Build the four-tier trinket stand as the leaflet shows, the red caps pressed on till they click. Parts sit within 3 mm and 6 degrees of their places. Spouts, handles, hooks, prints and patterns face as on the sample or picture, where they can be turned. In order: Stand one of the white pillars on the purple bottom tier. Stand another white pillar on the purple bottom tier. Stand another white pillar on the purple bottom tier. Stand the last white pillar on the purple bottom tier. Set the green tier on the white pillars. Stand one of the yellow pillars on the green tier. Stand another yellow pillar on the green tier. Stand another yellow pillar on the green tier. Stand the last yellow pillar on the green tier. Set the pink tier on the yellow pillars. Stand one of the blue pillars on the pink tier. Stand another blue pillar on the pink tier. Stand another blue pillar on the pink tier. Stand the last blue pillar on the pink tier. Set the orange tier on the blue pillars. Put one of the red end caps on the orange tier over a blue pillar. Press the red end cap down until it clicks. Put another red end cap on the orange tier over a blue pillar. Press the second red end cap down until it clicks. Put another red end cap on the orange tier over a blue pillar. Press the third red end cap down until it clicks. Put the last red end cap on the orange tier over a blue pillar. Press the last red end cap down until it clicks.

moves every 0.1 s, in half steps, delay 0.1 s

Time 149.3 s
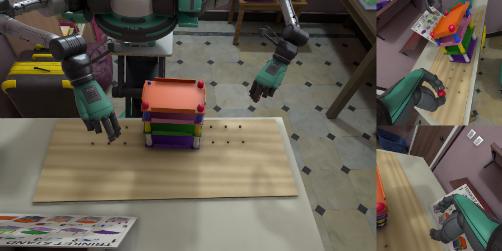C552 R456655365499600500554500416050t515514624i524579626m506579625r490540566l478539559e373617433 L569675419499600500568500573013t515467624i524440626m506438625r490459557l478459552e585620518

L398462526500530500500
L396466523500532502500r500498499
L395466519502532502500
L394464513502530502500
L393464507500530502500
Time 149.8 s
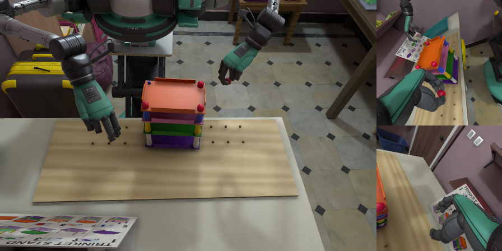C552 R456655365499600500554500416050t515514624i524579626m506579625r490540566l478539559e373617433 L542664426500600501586500551013t515467624i524440626m506438625r490457556l478458551e586622515

L394464501500530502500
L395466495502532502500
L394466489502532502500t502488497
L395464483500530502500t501491497i499506498m500505498
L396464479500530502500e461544346
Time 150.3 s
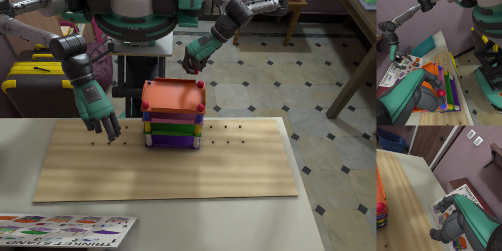C552 R456655365499600499554500416050t515514624i524579626m506579625r490540566l478539559e373617433 L514654426500600502597500524013t515467624i524440626m506438625r490457555l478458551e589632489

L395468476500530500500i499505498e444526353
L395474474500530500500e429514365
L401488475500530502500t502488497i498505498e427510389
L420516479498526502500t502487496i498506498m499505498
L446536484498522502500t502486496i498507498m499506498
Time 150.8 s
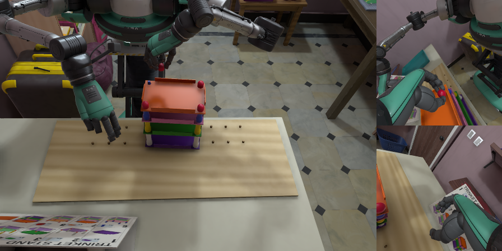C552 R456655365499600500554500416050t515514624i524579626m506579625r490540566l478539559e373617433 L487647420500600502600500496013t515468624i524440625m507439625r490457555l478458551e574640451

L473544491500516502500
L490536498500510500500t501488497i499507498
L500518502t501491498i499506499m500504499
L500504500
L500500500
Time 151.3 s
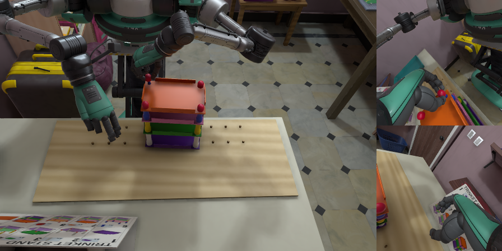C552 R456655365499600500554500416050t515514624i524579626m506579625r490540566l478539559e373617433 L479656417500600502599500483013t515468624i524440626m506439625r490457555l478458551e568644445

hold
hold
L502502500
L502504500502500500500
L502508500
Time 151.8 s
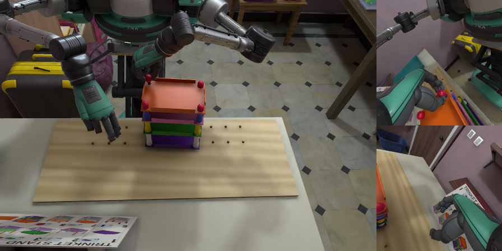C552 R456655365499600500554500416050t515514624i524579626m506579625r490540566l478539559e373617433 L480656417500600502599500483014t515468625i524440626m506439625r490457555l478458551e568644446

L500510500
L500510500
L500510500
L500510500
L500510500
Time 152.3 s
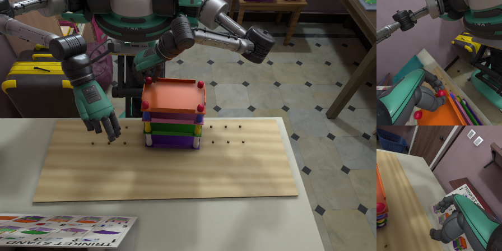C552 R456655365499600500554500416050t515514624i524579626m506579625r490540566l478539559e373617433 L480659417500600503599500483014t515468625i524440626m506439625r490457555l478458551e569645446

L500510500
L500508502
L500498500t500488497i499506498m500505498
hold
L500500500
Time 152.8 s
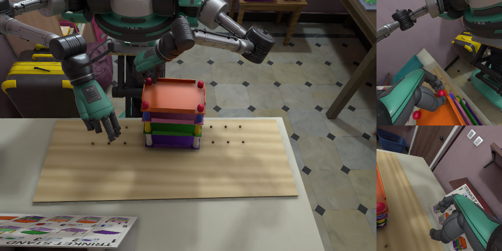C552 R456655365499600500554500416050t515514624i524579626m506579625r490540566l478539559e373617433 L480660417500600502599500483013t515468625i524440626m506439625r490457555l478458551e569646447

hold
hold
hold
Lt501493498i499504499m500503499
Lt500499500i500501500m500501500
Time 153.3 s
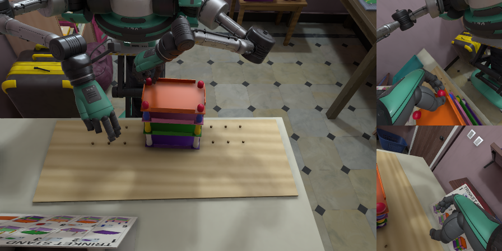C552 R456655365499600500554500416050t515514624i524579626m506579625r490540566l478539559e373617433 L480660417500600502599500483013t514468625i524440626m506439625r490457555l478458551e569646446

L500498500t500501500i500499500m500499500
Lt500501500i500498500m500498500
Lt500502500i500498500m500498500
Lt500502500i500497500m500497500
Lt500505500i500493500m500494500r500502502l500501502
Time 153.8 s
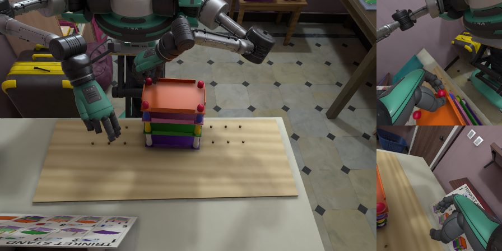C552 R456655365499600500554500416050t515514624i524579626m506579625r490540566l478539559e373617433 L480660417500600503599500483018t514470625i524438626m506436626r490457555l478458551e569646446

Lt501504499i500495499m500497499r500501504
Lr500502507l501502506
Lt501500500l501501503
Lr500500504l501503504
Lr500500502l501501503
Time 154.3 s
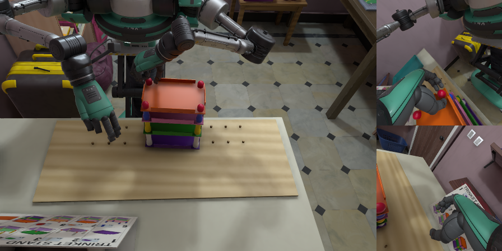C552 R456655365499600500554500416050t515514624i524579626m506579625r490540566l478539559e373617433 L480660417500600503599500483026t515474624i524433625m506433625r490459562l478460556e569646446

Lr500500502
hold
Lr500500502l500500501
Lr500501501l500500501
L500496500r500501501
L500488500
L500480500498500500500t500494499i500504500m500503500
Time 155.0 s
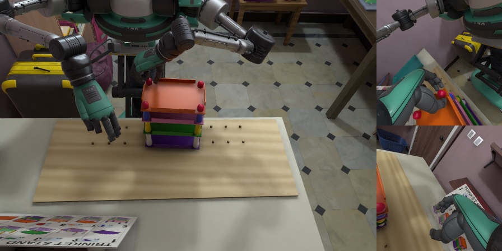C552 R456655365499600500554500416050t515514624i524579626m506579625r490540566l478539559e373617433 L480660417500600503599500483026t515474625i524433625m506433625r490460566l479461559e569646446

L500476498m500504500
L500480498498500500500i500504500
Lt500497500i500505500m500504500
L500498500t500498500m500504500
Lt500498500i500505500m500504500
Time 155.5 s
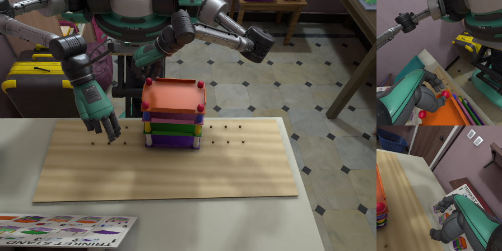C552 R456655365499600500554500416050t515514624i524579626m506579625r490540566l478539559e373617433 L480655417500600501599500483016t515468624i524437625m506437625r490460566l479461559e568644445

Lt500497500i500505500m500504500
Lt500497500m500504500
Lt500497500
Lt500499500m501500500
Lt500501500m501500500
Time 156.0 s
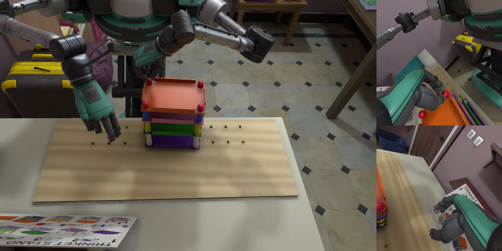C552 R456655365499600500554500416050t515514624i524579626m506579625r490540566l478539559e373617433 L480655417500600501599500483005t515464624i524444625m506444625r490460566l479461559e568644445

L500504502t500499500i500501500
L500510502t500494498i499503499m499503499r500500499l500500499
L500512502t501489497i499505498m499505498r500500497l501500497
L500510502t500501500i500499500m500499500r500500501l500500501
L500512500t500500501i500500501m500500501r500500501l500500501
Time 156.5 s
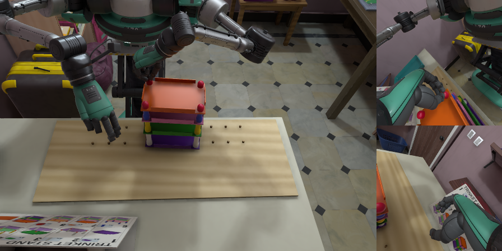C552 R456655365499600500554500416050t515514624i524579626m506579625r490540566l478539559e373617433 L480657417500600501599500483000t516460623i523447624m506445624r490460564l479461558e568645446

L500516500t500497499i500501500m500501500r500499499l500499499
L502518500r500500497l501500497
L502522500500500498500l501500497
L502526498r500500497l500500498
L502530498l500500498
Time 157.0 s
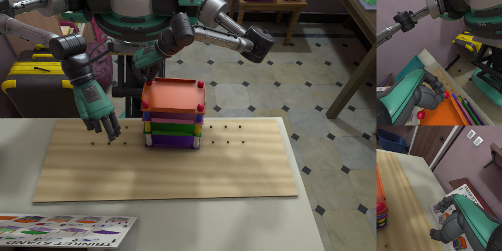C552 R456655365499600499554500416050t515514624i524579626m506579625r490540566l478539559e373617433 L479657417500600500599500483000t515461623i524447625m506446623r491460563l479461556e568645446

L504534499r499500497l500499498
L504538499r499499498
R501502496 L501502496500500500500l500499499
L503500496502500498500
hold
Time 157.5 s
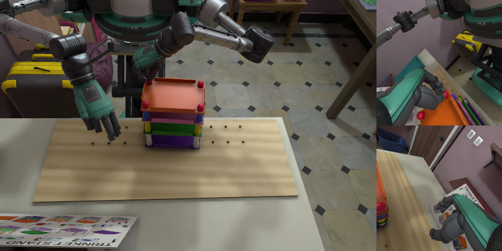C552 R456655365499600500554500416050t515514624i524579626m506579625r490540566l478539559e373618433 L479657417500600499599500483000t515460623i524447625m506446624r490459559l479460554e568645446

Li499502499
Lt501496499m500501500
Lt501494499i499503499m500502500r500499499
Lt501493498l500499499
L504492501502496498500
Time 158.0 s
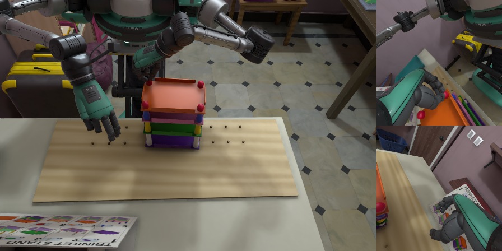C552 R456655365499600499554500416050t515514624i524579626m506579625r490540566l478539559e373617433 L479657417500600500599500483000t515460623i523447625m506446624r490458559l478460554e568645446

L508470503502492498500t501495498r500500498l500500498
L528452511500486500500t500501500i500499500m500498500r500500499l500500499
L557448523500478500500t500513502i501490501m500487502r500500502l500500502
L581458533500474500500t500524502i501479501m500479501r500501507l501502506
L597472538500472500500t500526502i500478501m500477501l501501504e570474603
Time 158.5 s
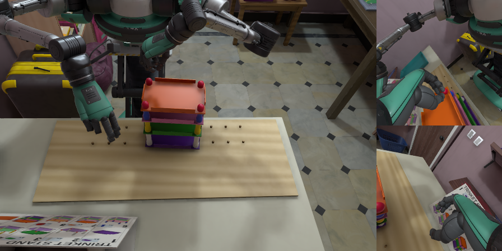C552 R456655365499600500554500416050t515514624i524579626m506579625r490540566l478539559e373617433 L488648420500600501600500496008t515463623i524442625m506440625r490458559l478459553e573641450

L603482539502472500500i500483500
L605484540502472500500r500500502l500500502
L604484542500472498500r500500502l500501503
L602482541500472498500
L602484541502472498500r500501501
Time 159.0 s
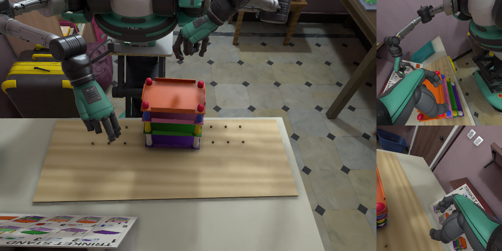C552 R456655365499600500554500416050t515514624i524579626m506579625r490540566l478539559e373617433 L515643431500600501597500523050t515486625i524421626m506420625r490459566l478461559e589633484

L603484539502472500500e486458642
L597492536500472500500
L588506533500474500500
L563524524502480498500
L532536512502486498500
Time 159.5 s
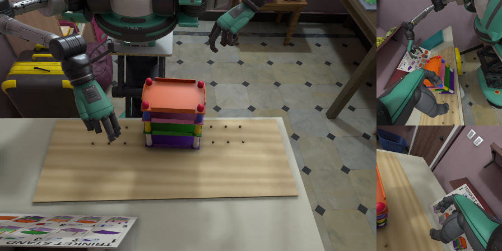C552 R456655365499600500554500416050t515514624i524579626m506579625r490540566l478539559e373617433 L540642440499600501589501547050t515486625i524421626m506420625r490460566l478461560e585623521

L511532504
L504516501500498498500
hold
hold
hold
